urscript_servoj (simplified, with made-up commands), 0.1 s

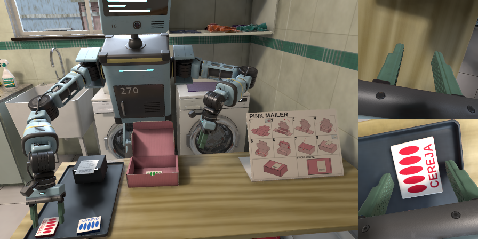R joints 89 30 -87 54 70 -50 25, 690 -285 805, 41 5 -91, 8 -100 -1, 74. L joints 87 74 -80 124 84 -68 -42, 394 293 912, 8 -26 -96, -100 0 -9, 40. Torso joints 460. Base. Camera 1302 138 1440, -91 6 -40, 7 100 -2
right: servoj([1.5494, 0.5228, -1.5251, 0.9434, 1.2183, -0.8801, 0.4440])
right: rq_move(84)
left: servoj([1.5155, 1.2851, -1.4042, 2.1599, 1.4658, -1.1950, -0.7290])
left: rq_move(163)
set_torso([0.460])
set_base([0.000, 0.000, 0.0000])

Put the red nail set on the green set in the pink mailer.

right: servoj([1.5426, 0.5088, -1.5218, 0.9161, 1.2213, -0.8702, 0.4296])
